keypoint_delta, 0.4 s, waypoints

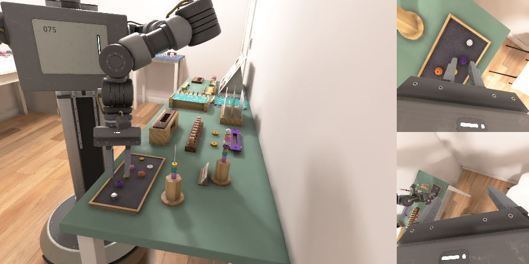R -612 67 421, 52 72 -46, -82 27 -50, 110. L -175 363 489, 7 93 -35, -98 0 -19, 28. Base. Camera 407, 4 42 91, 100 -9 0

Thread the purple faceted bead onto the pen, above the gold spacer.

R500500500 L501523492 B500500500
